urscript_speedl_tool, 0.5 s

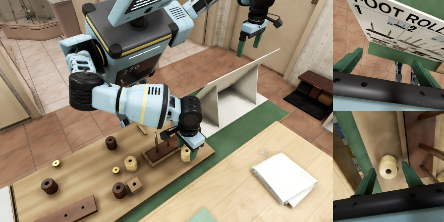R 60 635 429, 0 100 1, -58 -1 82, 58. L 350 450 832, 0 100 0, -77 0 -64, 110. Base. Camera 702, -2 71 71, 100 2 0

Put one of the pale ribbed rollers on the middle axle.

speedl(in_tool([-0.001, 0.000, -0.001, 0.00, 0.00, 0.00]), a=5) # right
rq_move(254) # right
speedl(in_tool([0.000, 0.000, 0.000, 0.00, 0.00, 0.00]), a=5) # left
rq_move(0) # left
set_base([0.000, 0.000, 0.000])
